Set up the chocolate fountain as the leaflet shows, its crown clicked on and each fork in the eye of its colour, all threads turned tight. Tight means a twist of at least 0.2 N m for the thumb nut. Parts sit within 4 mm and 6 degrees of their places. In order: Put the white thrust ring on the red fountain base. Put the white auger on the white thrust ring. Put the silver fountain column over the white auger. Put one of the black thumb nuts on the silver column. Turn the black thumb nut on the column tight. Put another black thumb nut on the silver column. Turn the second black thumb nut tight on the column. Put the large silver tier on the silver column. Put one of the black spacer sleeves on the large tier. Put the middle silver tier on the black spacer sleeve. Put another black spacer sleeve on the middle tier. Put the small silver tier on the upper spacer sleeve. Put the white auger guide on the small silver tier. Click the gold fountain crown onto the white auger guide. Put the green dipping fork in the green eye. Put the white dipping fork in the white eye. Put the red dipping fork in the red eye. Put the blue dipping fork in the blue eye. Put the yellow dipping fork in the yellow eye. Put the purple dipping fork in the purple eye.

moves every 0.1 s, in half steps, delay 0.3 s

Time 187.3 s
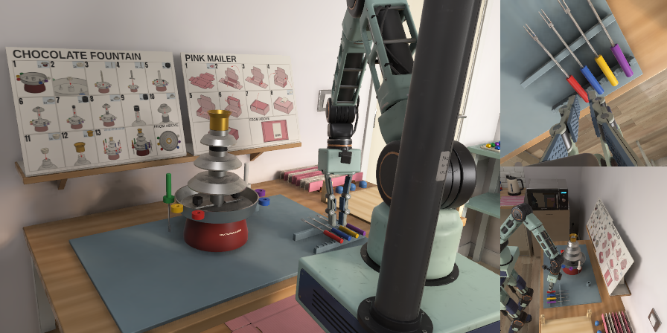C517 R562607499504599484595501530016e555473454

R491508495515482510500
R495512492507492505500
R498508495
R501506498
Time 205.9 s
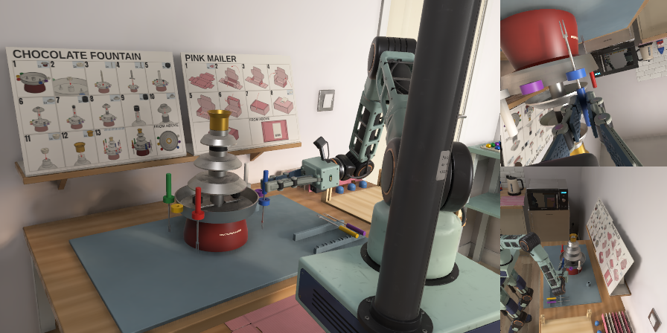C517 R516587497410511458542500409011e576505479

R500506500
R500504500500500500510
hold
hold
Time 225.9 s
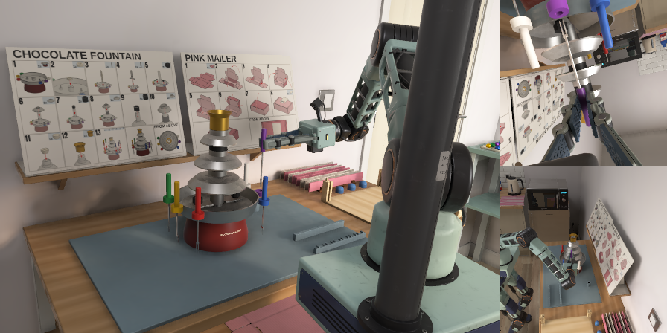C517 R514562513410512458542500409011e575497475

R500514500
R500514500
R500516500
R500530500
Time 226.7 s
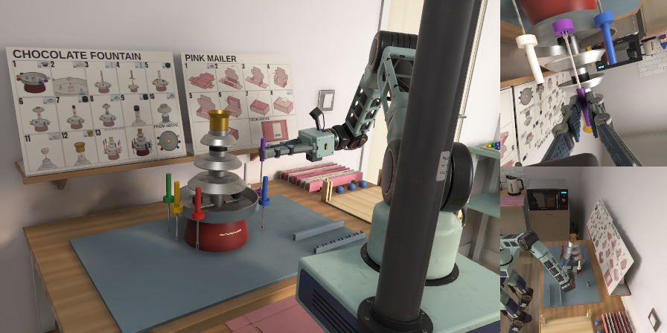C517 R514571513410511458542500409011e576503478

R500558500
R500542500
R500524500
R500512500
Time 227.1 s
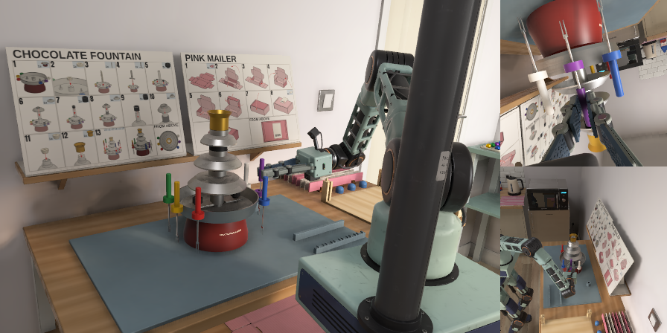C517 R514584513410511458542500409011e576511482

R500508500
hold
R500502500500500500510
hold
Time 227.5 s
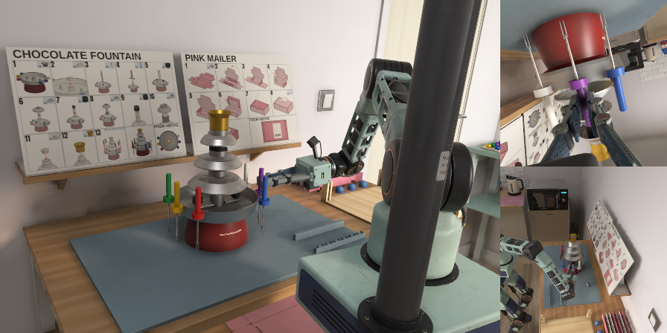C517 R514589513410512458542500409011e576515483

hold
hold
hold
hold
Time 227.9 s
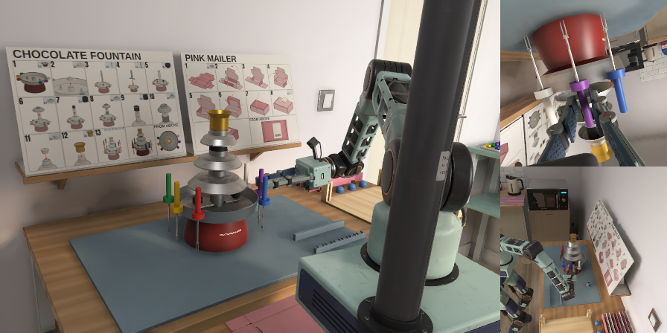C517 R514590513410512458542500409021e576516484

R514498508
R533494515500500500540
R553486514500500500540
R561472504500500500540
R556456483500500500540
R542446462500500500540e534442472
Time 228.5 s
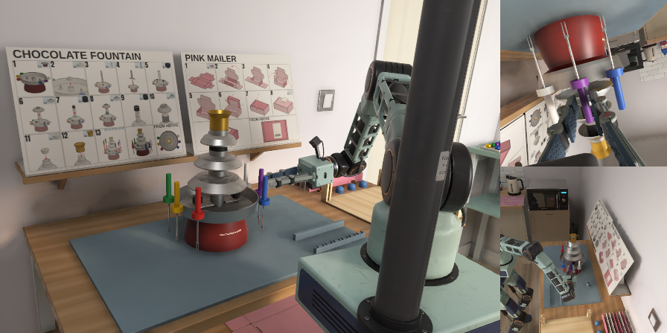C517 R517589515410512458542500409023e578516484

R527454463500500500530e531448473
R517470477
R509486488
R505492493
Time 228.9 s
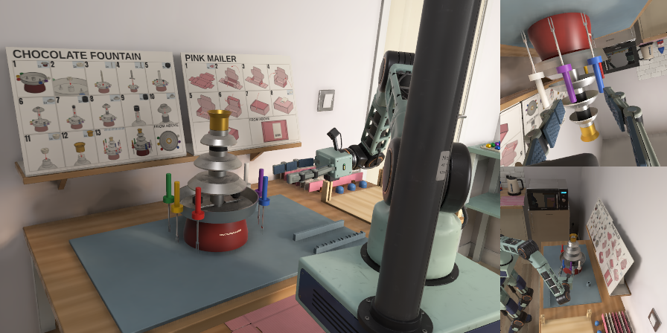C517 R528580512410512459542500409074e584509480

hold
hold
R500500500
hold
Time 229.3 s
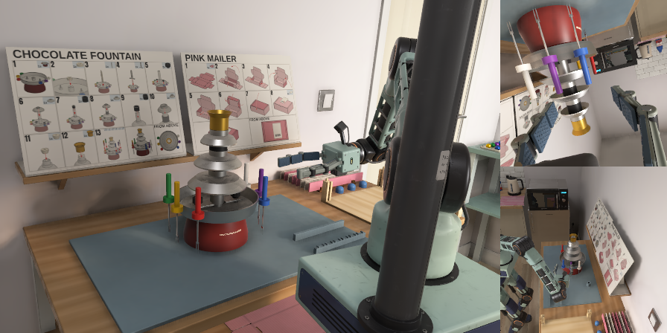C517 R531576508410512459542500409089e587503477

hold
hold
hold
hold
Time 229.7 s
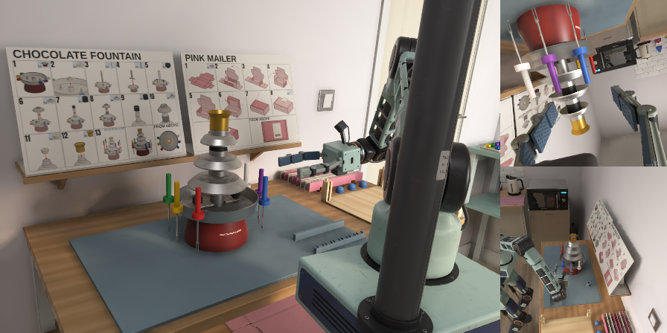C517 R531576508410512459542500409089e587503477

hold
hold
hold
hold
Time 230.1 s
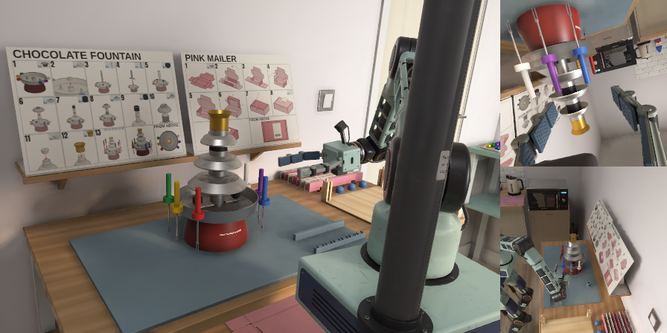C517 R531576508410512458542500409089e587503477

done
